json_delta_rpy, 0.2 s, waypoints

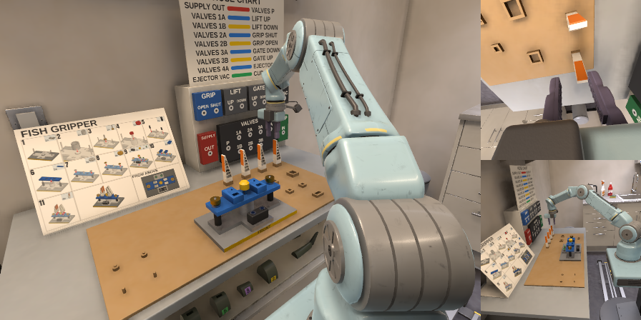R 611 -359 150, -1 1 -100, 100 0 -1, 33. Base. Camera -29 252 410, 76 -53 -37, -59 -80 -6

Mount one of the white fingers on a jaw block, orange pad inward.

{"arm": {"position": {"x": 14.6, "y": -21.1, "z": -1.0}, "rotation": {"roll": -0.2, "pitch": -0.2, "yaw": 0.0}}, "base": {"forward": 0.0, "left": -0.1, "turn_left": 0.0}}
